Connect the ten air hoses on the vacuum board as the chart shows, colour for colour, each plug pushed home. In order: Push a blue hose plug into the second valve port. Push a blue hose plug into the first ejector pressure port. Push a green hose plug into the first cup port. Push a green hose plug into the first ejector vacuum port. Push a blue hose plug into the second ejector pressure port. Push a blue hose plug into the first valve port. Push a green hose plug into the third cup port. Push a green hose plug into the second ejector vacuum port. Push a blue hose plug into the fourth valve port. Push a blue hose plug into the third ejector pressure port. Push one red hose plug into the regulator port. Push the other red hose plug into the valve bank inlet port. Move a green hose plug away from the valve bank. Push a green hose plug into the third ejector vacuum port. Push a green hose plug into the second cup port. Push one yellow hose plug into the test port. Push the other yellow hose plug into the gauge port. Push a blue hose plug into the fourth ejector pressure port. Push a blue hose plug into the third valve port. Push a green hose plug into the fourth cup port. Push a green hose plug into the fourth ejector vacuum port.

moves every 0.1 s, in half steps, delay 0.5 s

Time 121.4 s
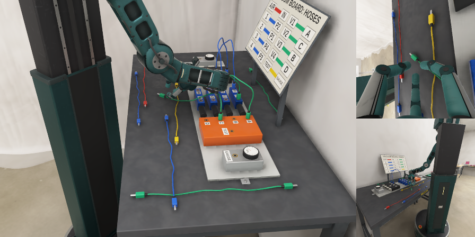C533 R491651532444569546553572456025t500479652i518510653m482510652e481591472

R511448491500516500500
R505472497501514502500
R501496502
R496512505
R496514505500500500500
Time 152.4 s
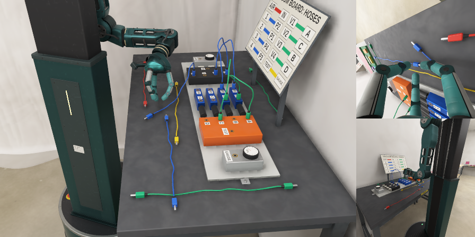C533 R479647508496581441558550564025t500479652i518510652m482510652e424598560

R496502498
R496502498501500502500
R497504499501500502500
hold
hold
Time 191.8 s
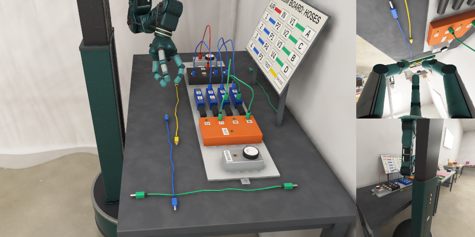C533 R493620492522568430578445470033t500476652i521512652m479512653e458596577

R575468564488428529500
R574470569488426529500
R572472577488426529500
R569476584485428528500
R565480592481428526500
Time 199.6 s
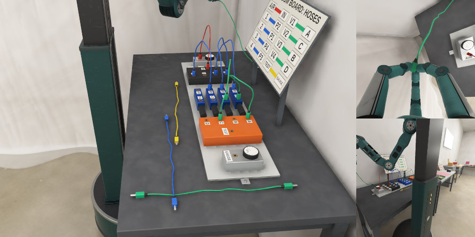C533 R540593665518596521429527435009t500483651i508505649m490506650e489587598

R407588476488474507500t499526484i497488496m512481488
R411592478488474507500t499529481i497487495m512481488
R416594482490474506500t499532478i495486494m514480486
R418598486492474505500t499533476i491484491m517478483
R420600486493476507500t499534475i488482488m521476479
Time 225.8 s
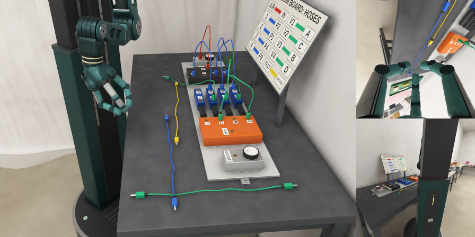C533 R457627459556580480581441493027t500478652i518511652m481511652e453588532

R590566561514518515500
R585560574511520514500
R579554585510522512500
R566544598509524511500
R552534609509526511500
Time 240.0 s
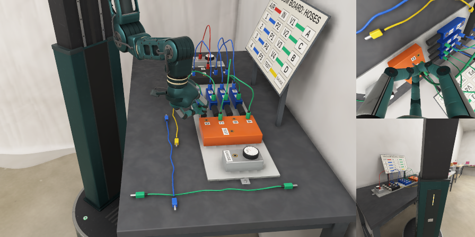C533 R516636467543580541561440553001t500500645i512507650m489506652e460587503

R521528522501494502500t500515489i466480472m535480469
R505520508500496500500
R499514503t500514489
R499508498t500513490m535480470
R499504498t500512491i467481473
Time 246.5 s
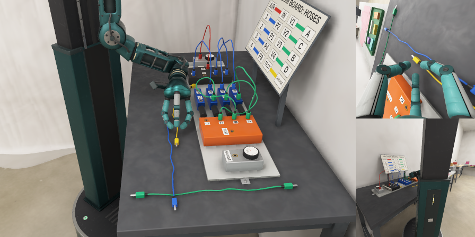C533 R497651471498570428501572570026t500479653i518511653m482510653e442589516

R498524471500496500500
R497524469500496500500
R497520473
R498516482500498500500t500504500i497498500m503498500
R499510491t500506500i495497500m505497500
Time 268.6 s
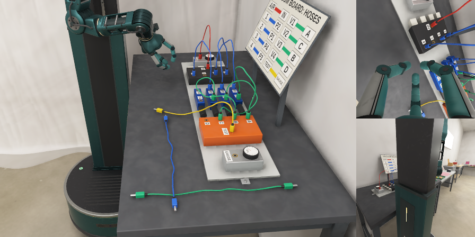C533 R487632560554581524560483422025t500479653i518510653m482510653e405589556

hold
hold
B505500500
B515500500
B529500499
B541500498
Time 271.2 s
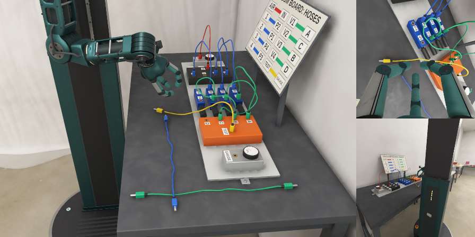C533 R492630497550580532563491423025t500479653i518510653m482510653e412589485

B538502554
B529501540
B518501525
R498498504
hold
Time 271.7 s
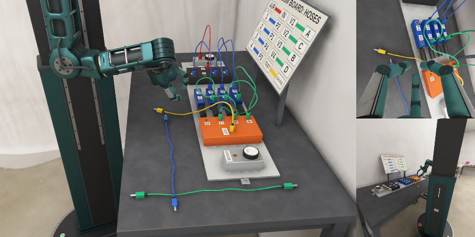C533 R498630491540580544581491442025t500479653i518510653m482510653e422589460

hold
R500500500
hold
hold
hold
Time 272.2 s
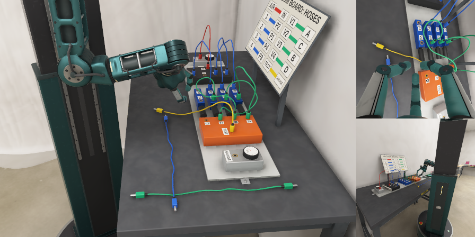C533 R501630489535580548587491451025t500479653i518510653m482510653e430589449

hold
R498500504500502500500
R496502512504510507500
R492508524507520515500
R486518535510526527500
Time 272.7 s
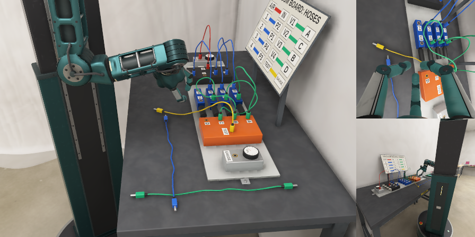C533 R501630489536580548586491450025t500479653i518510653m482510653e430589449

R480528539512528542500
R478526537515520557500
R478518533516512568500
R480516529517512572500
R480520529516514570500
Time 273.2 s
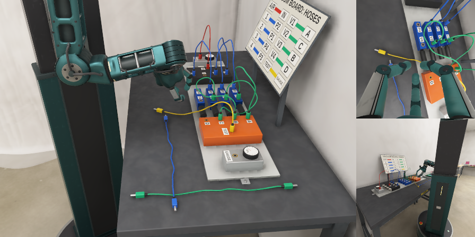C533 R500631493534582547581499442025t500479653i518510653m482510653e429589449

R478516518516506563500
R480508506514496553500
R486506500511492536500
R489512502507494522500
R492512503505496511500
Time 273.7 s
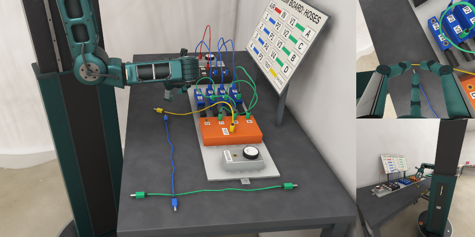C533 R493637502494584555557548433025t500479653i518510653m482510653e440589450

R495510503
hold
R498504501500500500500
hold
hold
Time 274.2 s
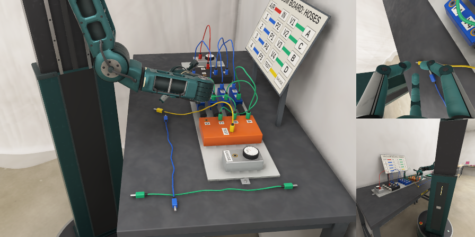C533 R488640504464570562536571440025t500479653i518510653m482510653e454587451

hold
R505480504496504500500
R514462508496506500500
R538468507
R559488503503498501500
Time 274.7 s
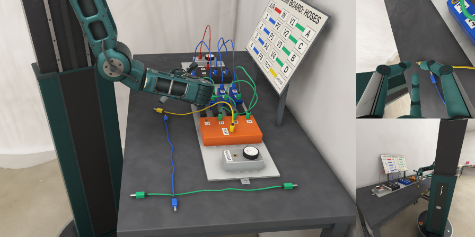C533 R487641505463569562536572441025t500479653i518510653m482510653e455587452

R559500500
R548504501
R531504500500498500500
R516500499
hold
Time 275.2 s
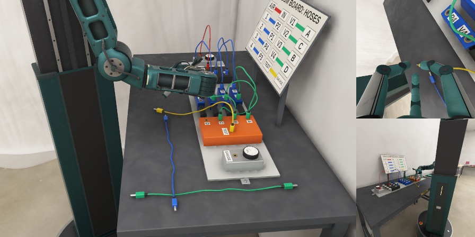C533 R493636506465570561534571438025t500479653i518510653m482510653e456587452

R502498499501500497500
R502500499
hold
hold
hold
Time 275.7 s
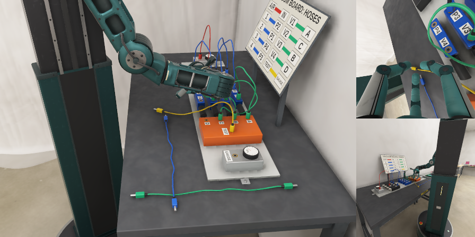C533 R502636506463569562535572440025t500479653i518510653m482510653e470582453

R498484504498502501500t500498500i502501500m498501500
R491474508497504502500t500497500i503502500m497502500
R471492511496506500500m498501500
R455520512
R447536505503494501500
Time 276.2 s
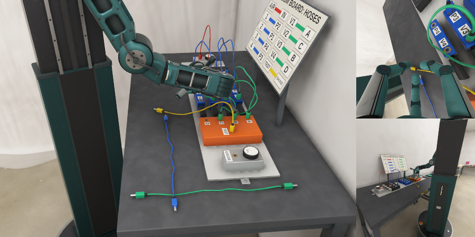C533 R502636506463570562536572440025t500479653i518510653m482510653e470582453

R447536498506484501500
R456530494504484500500
R468524499503490501500
R483514499
hold
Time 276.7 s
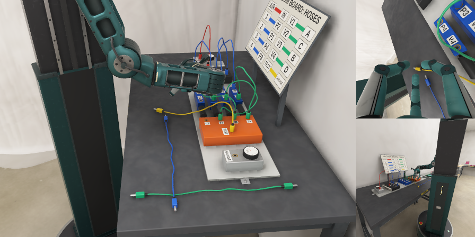C533 R496636508465571561534570438031t500477653i520512653m480512653e462585453

hold
hold
R500504500
R501518502e500518500
R500532500e498536501
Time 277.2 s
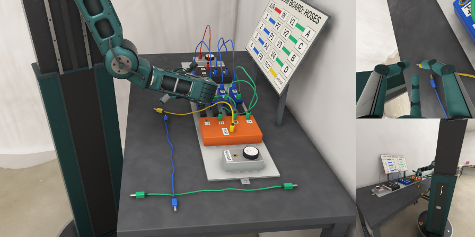C533 R487643507459569560539572443031t500476653i521512653m480512653e460586453

R500540500e497546499
R500534500e498536501
R500520500e500522500
hold
hold
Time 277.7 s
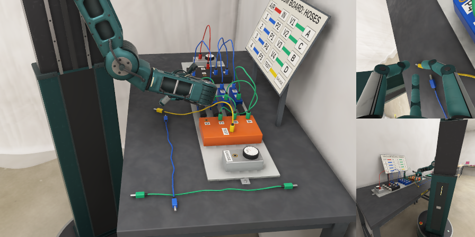C533 R487645507459569559539572443031t500476653i521512653m480512653e460587453

R492508505
R484518508499498498500
R477524512
R477526512
R480522510
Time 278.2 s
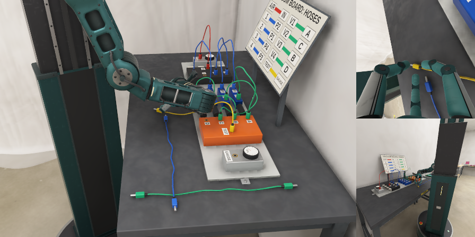C533 R487651507459569560539572443031t500476653i521512653m480512653e459594453

R486516509t500504500i497498500m503498500
R493512504t500506500i495497500m505497500
R498508501t500506500
R500506500t500506500i495497500m505497500
R500506500t500506500i495497500m505497500
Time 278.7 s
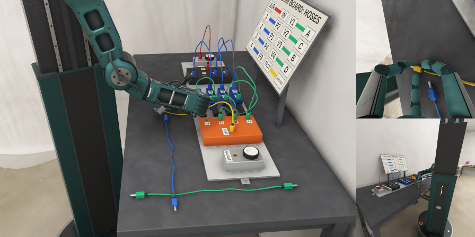C533 R482656510459569559540572443031t500476653i521512653m480512653e458595454

R500506500t500506500i499500500m501500500
R500506500t500503498i496498498m504498498
Rt500511493i484491490m516491490
R500506500t500519487i474485481m527485481
Rt500525482i465480470m535480469
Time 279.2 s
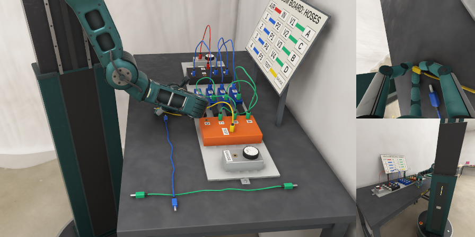C533 R481658511459569559540572443017t500484653i515509653m485508653e458595454

Ri463479466m537479465
hold
Rt500516488
Rt500515490m537479465
R500502500499500498500
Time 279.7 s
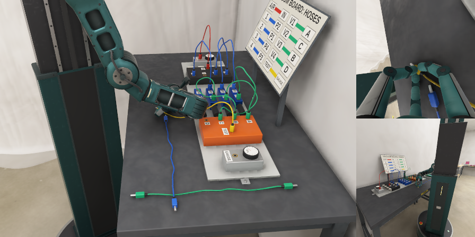C533 R481659511459569559540572443004t500496647i512507651m488507651e459594455

R506488499499500494500
R514474496500498486500t500514491i463480466m538479464
R521464489501496471500i463480466m538480464
R527464479500494455500t500513491i463480466m538480464
R533470470500492441500i463480465m538480463
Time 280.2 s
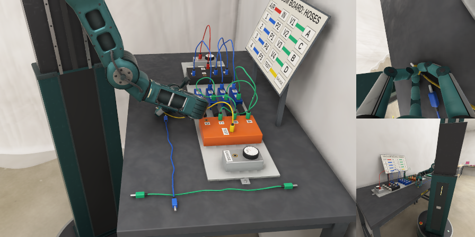C533 R481659510459569559540572444002t500499645i511507651m489507651e459594455

R538474462499490430500i462481465m538480463
R541476456496488427500t500512491i462481465m538480463
R543474452495486425500i462481465m538480463
R542472447493482424500t500512492i462481465m539480463
R542472443488480425500i462481465m539481463
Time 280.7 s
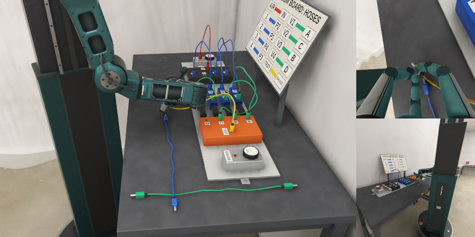C533 R487652507476578558559559445001t500500645i511507651m489507651e451596452

R543472437485476427500i462481465m539481463
R545472432484472430500i462482464m539481462
R548474425482466433500t500511492i462482464m539481462
R553480419477460437500i461482464m539481462
R560486411474454443500t500511493i461482464m539481462
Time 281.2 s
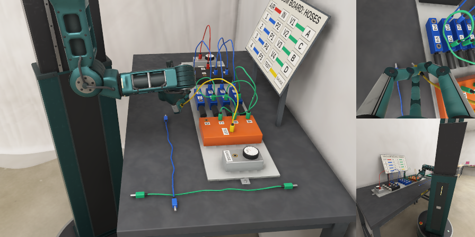C533 R499645494525580555589504455001t500500645i511507651m489507651e436598449

R564492403474448450500i461482464m540481462
R566500395471442461500t500510493i461482463m540481461
R569502388467438471500i461482463m540481461
R571500387463436483500t500510494i461482463m540481461
R571496391462436493500i461482463m540481461
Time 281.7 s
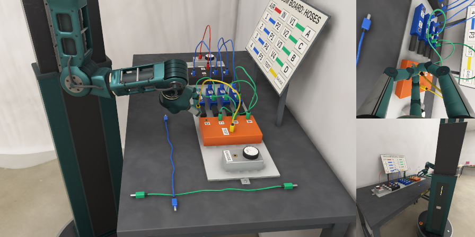C533 R513638475553563557582444487001t500500645i511507651m489507651e431598450

R564498403465440501500i460482463m540481461
R552502418468448506500t500509495i460482463m540481461
R532512442477464505500t500508495i461483463m540482461
R515520467485480502500i461483463m540482461
R505520485491492501500t500507496i461483464m540482462
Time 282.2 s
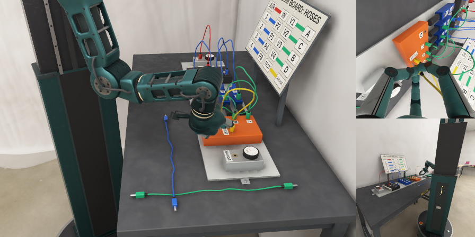C533 R530637447536567566554428544001t500500645i511507651m489507651e454595442

R501512494i461483464m540482462
Rt500506497i461483464m540482462
R500504500500500500500i461484464m540483462
Rt500505497i461484465m539483463
Rt500505497i462485467m539483464
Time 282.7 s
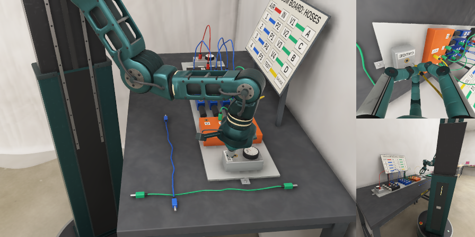C533 R538641430512580559535441573001t500500645i511507651m489507651e476586433

Rt500504498i462485467m539484465
Ri461484465m539483463
Ri461484464m540483462
R500502500i461485465m540483462
R501508497500502496500i462485466m539484463
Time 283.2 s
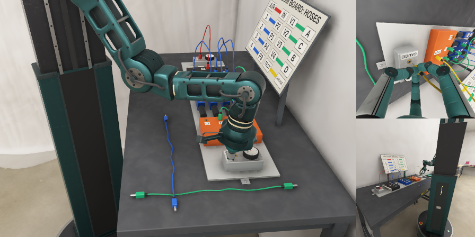C533 R538642430511580558534442574001t500499646i511507651m489507651e476586433

R501514497500506493500t500503499i462485466m539484464
R499516498i461485465m539484463
R500514500499502498500i461485465m540483462
R500516500t500503499i462486467m539484463
R501516502t500502499i462486467m539485464
R502520503i461485466m539484463
R503522505i461485465m540484462
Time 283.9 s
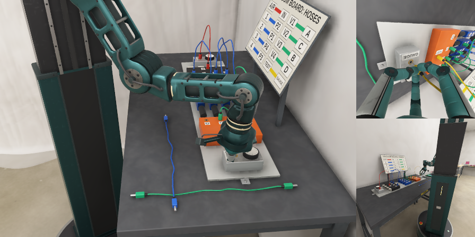C533 R538644429514580558534441573002t500499646i511507651m489507651e475587433

R503522505i459484462m541483460
R501524506t500504499i459484462m542482458
R501526506t500517487i465480468m535480467
R501522506
hold
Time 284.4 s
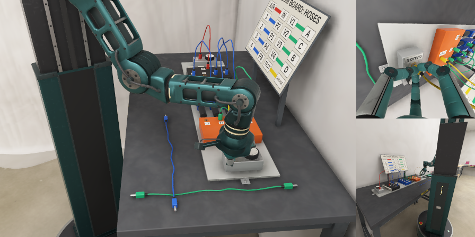C533 R538647429516580558534441573002t500499646i511507650m489507651e475587434

hold
hold
hold
R502508503500500500500t500507495i480488487m520488487
R500498500t500499500i499500500m501500500
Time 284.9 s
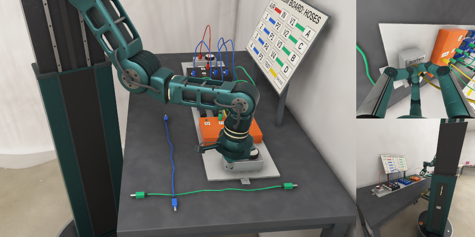C533 R538649429516580558534440573001t500500644i511507650m489507651e475587433

R500496500i501500500m499500500
Ri499500499m501500499
R500492500t500499500i499500499m501500499
R500486500t500498500i500500499m500500499
R498480497t500496501i502501500m498501500
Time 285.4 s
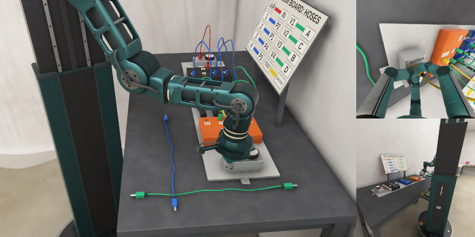C533 R538649429517580558533440573002t500501644i512507651m488507651e474587433

R495476492500502500500i502501499m498501499
R488470484506514501500
R477470482511528503500t500492504i501501501m498501501
R461486482515544505500t500488506i501501502
R446508489520558506500t500487506i502501502m498501502
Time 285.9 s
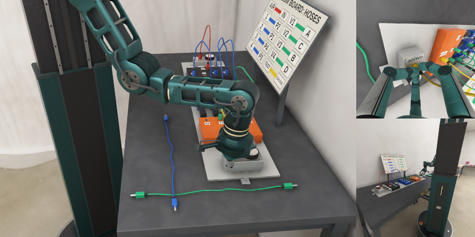C533 R538647429516580558534440573006t500499644i514508651m486508651e474587434

R440524502521568508500t500491504
R442532520524572511500t500495502
R448534542524572516500t500497501
R453532560526572519500
R455528578528570525500
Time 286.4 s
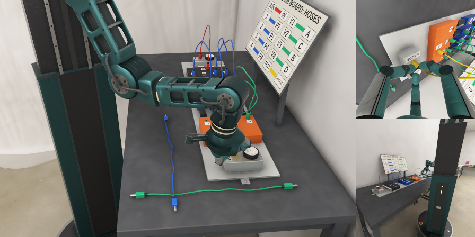C533 R532641425529576558552436557017t500488649i516509652m483510652e468590433

R455524590528568530500t500499500
R456518591530564536500
R457512589530560540500
R462506583532556544500
R465504576536552546500
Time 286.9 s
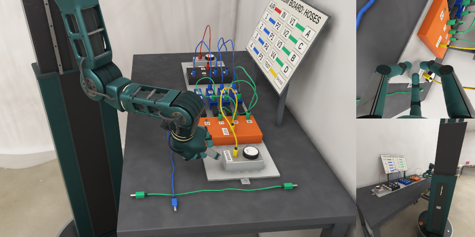C533 R519649434555570545579439498023t500480652i517510652m482510653e448597442

R468500570538548549500
R467496563539544554500
R467492556539538558500
R466488552540536560500
R466486547540532560500
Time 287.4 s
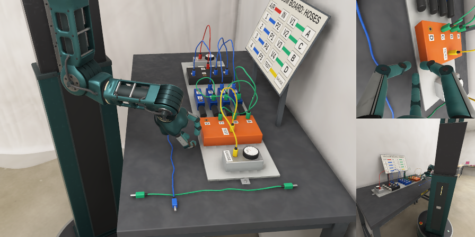C533 R507653457550579534577477440024t500479652i517510652m483510653e432598451

R464484544540526560500
R464488541538520557500
R469496536534516550500
R476506529523510537500
R483514522515506524500
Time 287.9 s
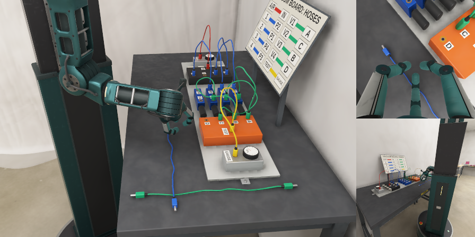C533 R497651474522585549545536418024t500479652i517510652m482510653e431598451

R489514516507504512500
R494510509503502505500
R496506505
R498504501
hold
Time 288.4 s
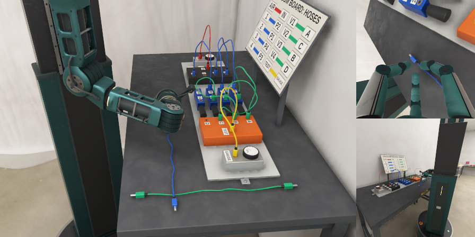C533 R489649484496572570509570429024t500479652i517510652m483510653e433598450

hold
hold
R500508512
R498518523
R496524531
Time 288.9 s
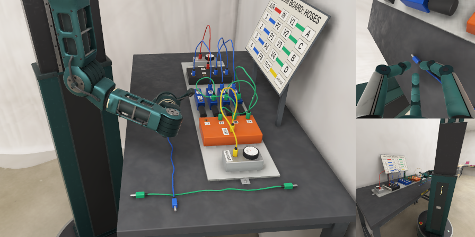C533 R487651486494570571506572431024t500479652i517510652m482510653e434598450

R497524533500502500500
R498520527
R498514520t500502500i498499500m503498500
R499510510t500504500i496498500m505497500
R500508504t500504500
R500506500502500499500t500504500i496498500m505497500
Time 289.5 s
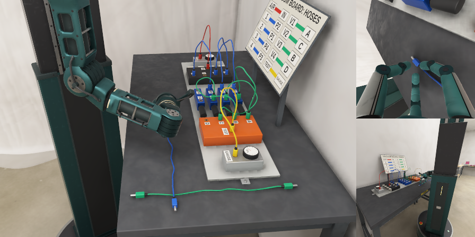C533 R487655490494570571506572431024t500479652i517510652m482510653e434598450

R500504500t500504500i498499500m503499500
R500506500t500504500i501500500m500500499
Rt500504500m500500499
R500508500t500502499i495497498m506497497
Rt500511493i483490490m519489489
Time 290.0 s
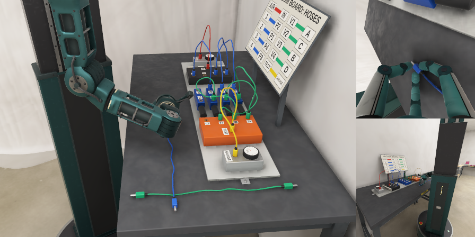C533 R486658494494570571505572430017t500483652i515508652m486508653e434598450

Rt500521486i470483478m531482477
Rt500526480i463479466m538478464
Rt500519486i462478465m539478463
Rt500517487
R500502500t500515490
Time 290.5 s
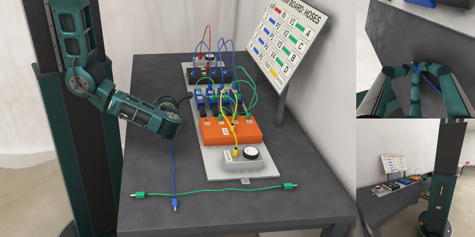C533 R486659494495569572506572431011t500488652i513508652m487507652e435598449

R502488499
R503468498497498499500t500513491i462479464
R503440489494500499500t500512492i462479464m539478462
R501420478491504501500
R501404464488510500500t500511493i461479464m539479462
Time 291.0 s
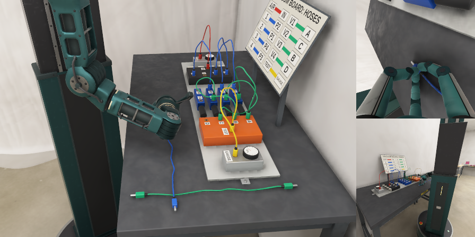C533 R487659494495569572506573431001t500499644i512507651m489506651e435598449

R503392453486516500500i461480464m539479462
R505386445483520499500i461480464m539479462
R506384442478522499500t500510493i461480464m539480463
R502382447477520500500t500509494i462481465m539481464
R494384464477516500500i462481466m538481465
